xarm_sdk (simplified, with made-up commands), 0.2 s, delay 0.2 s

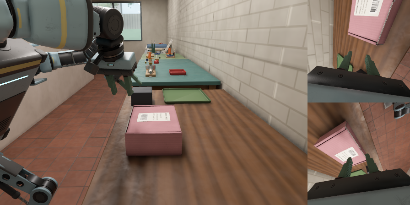R 564 -68 193, 9 40 -91, -97 24 1, 40. L 580 161 147, 70 -1 -71, -71 0 -70, 40. Base. Camera 672 -669 358, -2 95 -32, 100 1 -1
right.set_servo_cartesian([564.3, -68.0, 193.5, 179.4, 23.9, -103.9])
right.set_gripper_position(309)
left.set_servo_cartesian([580.1, 161.1, 146.5, -135.4, -0.2, -90.5])
left.set_gripper_position(309)
base.move(0.0, 0.0, 0.0)

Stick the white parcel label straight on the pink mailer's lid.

finish()
